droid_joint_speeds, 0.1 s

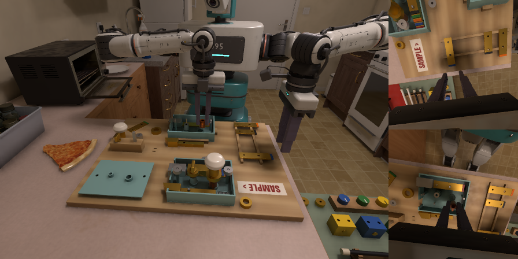R joints 96 16 -84 108 98 -96 -96, 359 -10 977, 0 0 -100, -14 99 0, 19. L joints 116 50 -110 106 105 -86 -30, 444 243 980, 0 0 -100, -99 -14 0, 37. Torso joints 343. Base. Camera 968 95 1331, -83 -18 -53, -22 98 0

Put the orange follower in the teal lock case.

[-0.11, 0.07, -0.08, 0.15, -0.13, 0.08, 0.06, 0.93, 0.00, 0.00, 0.00, 0.00, 0.00, 0.00, 0.00, 0.71, 0.000, 0.000, 0.000, 0.00]
